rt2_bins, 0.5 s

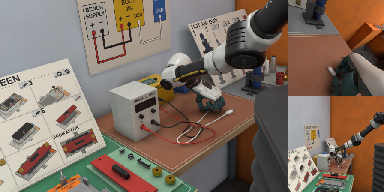R 157 -678 -5, -2 -10 -99, -100 9 1, 1, tips 18 35 106, 18 59 108, 6 43 74, -10 40 66, -21 39 59. Base. Camera 252 340 514, 13 -91 -40, -99 -10 -9

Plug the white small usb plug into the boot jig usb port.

0 128 128 128 128 128 128 253 130 139 121 130 117 121 128 128 126 128 128 126 128 128 126 128 128 128
